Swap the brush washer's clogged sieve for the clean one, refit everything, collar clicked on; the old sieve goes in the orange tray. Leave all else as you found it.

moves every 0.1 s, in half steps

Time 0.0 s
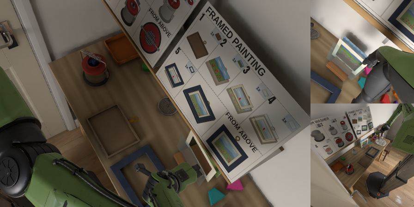C562 R532759317500600500579500561096t515488623i521606624m504606625r487607622e520654255

hold
Rm500498500
Ri498500500m500481499r500489501
Ri496500500m500456485r500458494
Ri495500500m502444462r502436467
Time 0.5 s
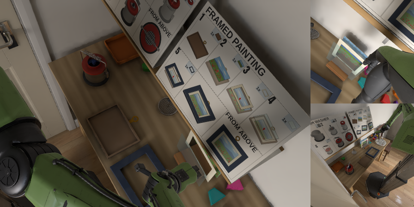C562 R532759317500600500579500561087t515488623i518605624m504574618r487579621e520654255

Rm502457456r503448447
Ri498500500m502481467r502476456
Rr501496478
Rm500499493r500499493
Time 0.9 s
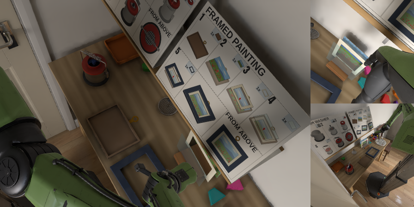C562 R532759317500600500579500561072t515488623i516605624m506544578r490540571e520654255

Rm500500496r500500495
B497500505
B488500519
B477499537
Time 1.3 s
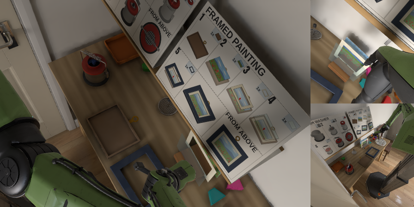C562 R530759319500600500577500564072t515488623i516605624m506544575r490540567e520654256

R496496499 B467498553
R494496501 B460498562
B458498564
B460498562
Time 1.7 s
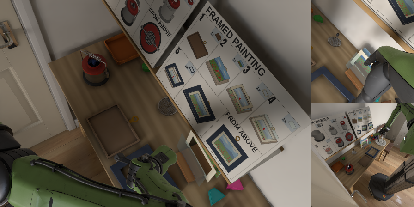C562 R515758330500600500564500577072t515488623i516605624m506544575r490540567e518653266

B466498554
B476499539
B487499521
R501502502 B496500509
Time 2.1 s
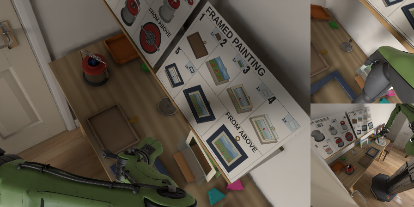C562 R507758335500600500556500583072t515488623i516605624m506544575r490540567e515653273

R504502501 B500500512
B501500524
R500500502 B500500539
B500500551
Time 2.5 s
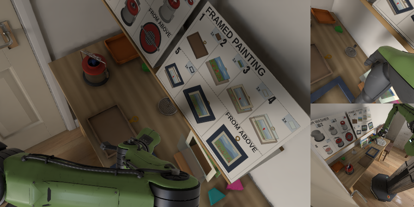C562 R504759345500600500549500587072t515488623i516605624m506544575r490540567e516654280

B500500560
B500500567
R500500502 B500500573
B500500577
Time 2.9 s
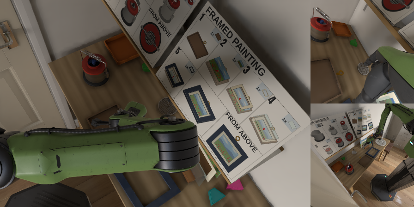C562 R492759367500600500531500595072t515488623i516605624m506544575r490540567e517653306

B500500578
B500500577
B500500574
B500500569
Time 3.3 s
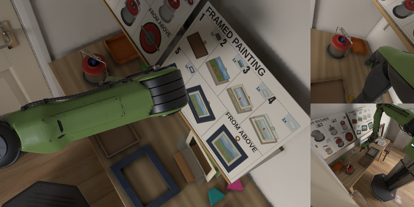C562 R474759389500600500508500600072t515488623i516605624m506544575r490540567e512653335

B500500562
B500500552
B500500541
R500500498 B500500529
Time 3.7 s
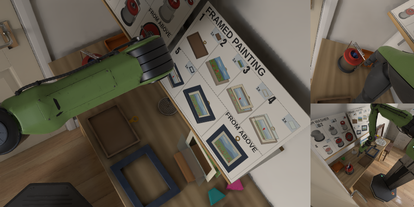C562 R460759401500600500494500600072t515488623i516605624m506544575r490540567e505653355

B500500516
R502500499
hold
hold
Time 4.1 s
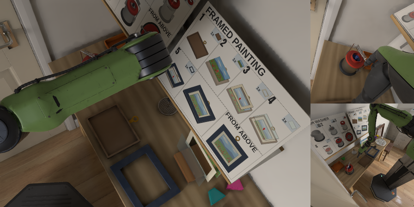C562 R458759402500600500492500600072t515488623i516605624m506544575r490540567e503654358

hold
hold
R500504500
R500514500e500514500
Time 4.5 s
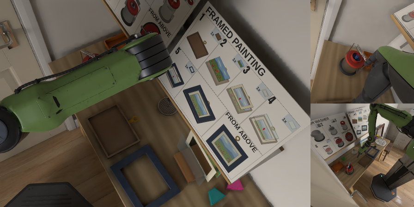C562 R459759401500600500492500600072t515488623i516605624m506544575r490540567e504654357

R500530500e500530502
R498546500e497538505
R498556500e494542509
R498558501e494542509
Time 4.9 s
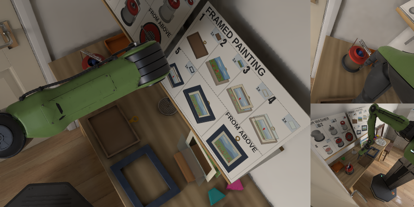C562 R459769401500600499492501600072t515488623i516605624m506544575r490540567e503662358

R498552501e497544503
R498546501e500544500
R496538501e504546493
R498522501e504530493
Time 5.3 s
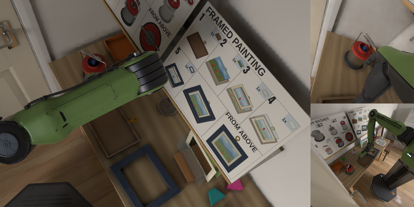C562 R458778401500600500492500600072t515488623i516605624m506544575r490540567e503672358

hold
hold
hold
hold
Rt500501500i500499500
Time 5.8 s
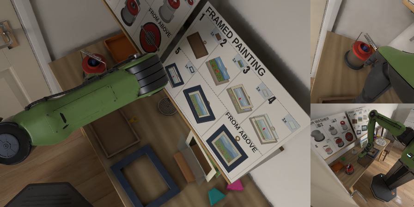C562 R458778402500600500492500600072t515488623i516605624m506544575r490540567e503673358

R502498499505494497500t500509501i499491501
R505494495508488494500t500511501i499489501
R508490494513482489500t500515501i500484501
R508488494518476486500t500513500i500486500
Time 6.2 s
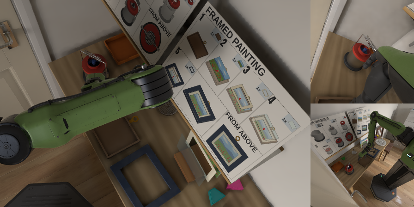C562 R460777401505600506484495599055t515499624i515593625m506544575r490540567e508678349

R503492495521474482500t500513500i500487500
R499496496520472478500t500513500i500488500
R497498495518470473500t500513500i500487500
R497500497519470472500t500511500i500488500
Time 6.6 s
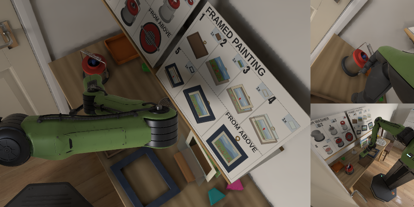C562 R460775401517596522463486592030t515515624i515577625m506544575r490540567e513694330

R496502499518472467500t500509500i500495500
R498504500516472465500t500503500i500496500e482588434
R498504501514472464500t500507499i501489498m500500499r500500498
R498504501513474462500t500501500i500498500m500500499r500500499
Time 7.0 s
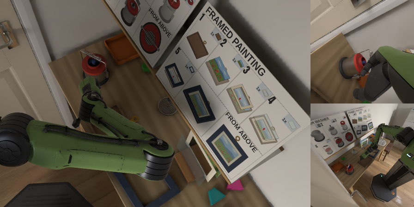C562 R460776401531588536444486582020t515522624i515571625m506544575r490540567e510712316

R497504503514474458500t501509498i501492498
R499504504512474458500t502521494i503483494m500500497r500500497
R501504504508474455500t500499501i499503501m500500501r500500501
R503504507507474452500t499493502
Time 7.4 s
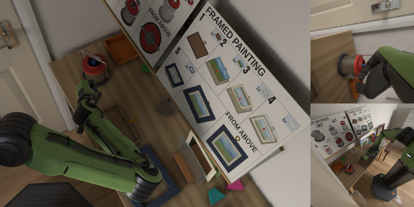C562 R461776403549570552426502567000t516537621i518555622m506544572r490540564e502728307

R500504508505476452500m500500502
R500506508503476451500
R502506509501474451500
R501506513500474449500
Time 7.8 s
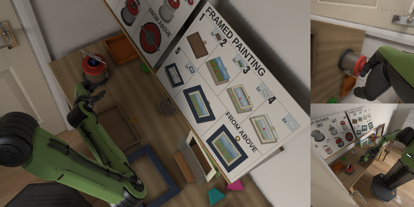C562 R462776404558551563420524555016t515525624i515568626m506544574r490540566e493741302

R501506515498476448500
R498506516496474448500
R498506518494474447500
R495506519493472449500
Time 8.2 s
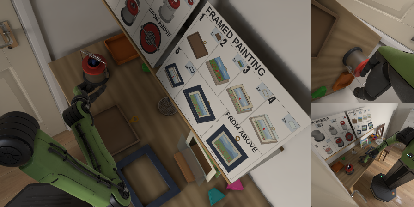C562 R462777408561529574426554539016t515525624i515568626m506544574r490540566e481752301

R493506523491472449500
R492508527489472448500
R486508534487470450500
R483506537485468449500
